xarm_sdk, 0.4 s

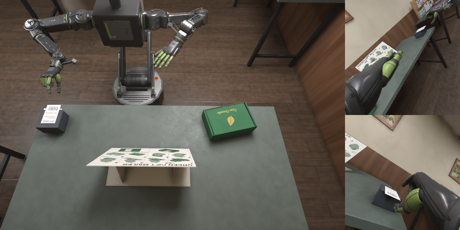R 530 -320 896, 81 4 -59, 59 -8 80, 38, tips 15 11 125, 15 83 126, 6 44 74, -10 40 66, -22 39 60. L 356 305 938, 25 -22 -94, -72 61 -34, 29, tips 55 -104 74, 27 -143 97, 4 -153 102, -18 -145 97, -40 -123 85. Base. Camera 1130 340 1763, -46 1 -89, 0 100 1
right.set_servo_cartesian([530.3, -319.8, 896.4, 126.2, -5.2, 89.2])
right.set_gripper_position(333)
right.move_thumb(15.4, 10.8, 125.1)
right.move_index(15.2, 82.9, 125.6)
right.move_middle(5.9, 43.8, 74.2)
right.move_ring(-9.8, 40.4, 66.1)
right.move_little(-21.6, 39.3, 59.7)
left.set_servo_cartesian([356.3, 305.1, 938.3, -160.3, -0.4, -130.1])
left.set_gripper_position(260)
left.move_thumb(55.4, -103.9, 74.2)
left.move_index(26.6, -143.3, 96.9)
left.move_middle(4.5, -153.2, 101.9)
left.move_ring(-18.0, -145.3, 97.4)
left.move_little(-40.0, -123.0, 85.3)
base.move(0.0, 0.0, 0.0)

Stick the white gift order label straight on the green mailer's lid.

right.set_servo_cartesian([535.4, -325.0, 897.4, 121.5, -7.9, 83.7])
right.set_gripper_position(276)
right.move_thumb(15.4, 14.8, 124.0)
right.move_index(15.2, 77.9, 125.6)
right.move_middle(5.9, 43.8, 73.6)
right.move_ring(-10.6, 39.9, 66.2)
right.move_little(-21.4, 39.3, 59.8)
left.set_servo_cartesian([356.3, 305.0, 938.3, -160.3, -0.4, -130.1])
left.set_gripper_position(263)
left.move_thumb(55.5, -103.9, 74.1)
left.move_index(27.4, -143.4, 96.5)
left.move_middle(4.5, -153.2, 101.4)
left.move_little(-40.8, -122.9, 85.0)
